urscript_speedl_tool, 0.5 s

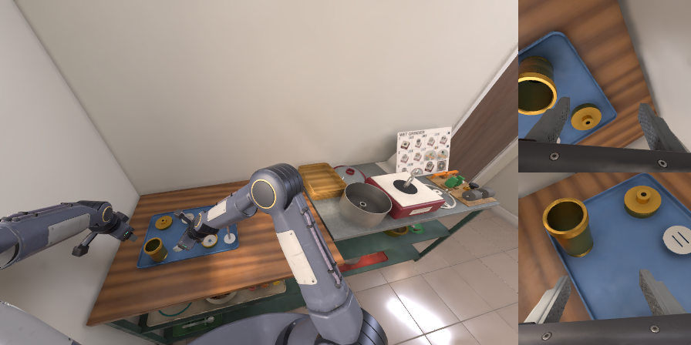R -307 654 369, -64 75 17, 25 0 97, 78. L -506 588 355, -24 92 30, -89 -33 31, 78. Base. Camera 754, 0 64 77, 100 0 0

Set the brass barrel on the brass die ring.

speedl(in_tool([0.119, -0.059, 0.050, 0.42, 0.00, -0.46]), a=5) # right
rq_move(74) # right
speedl(in_tool([0.016, 0.058, -0.004, -0.27, 0.08, 2.13]), a=5) # left
rq_move(74) # left
set_base([0.000, 0.000, 0.000])
